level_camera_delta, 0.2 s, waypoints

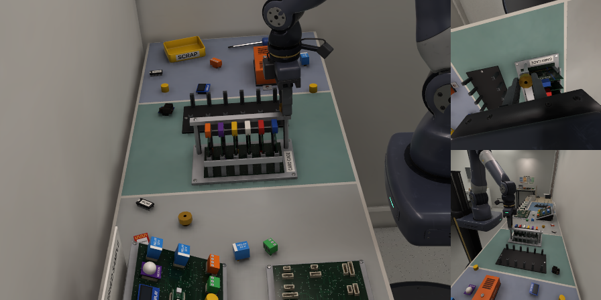R 80 742 1179, 0 100 0, 10 0 -100, 26. Base. Camera 865, -4 59 81, 100 7 0

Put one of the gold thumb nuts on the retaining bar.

R500501500500533500474 B500500500
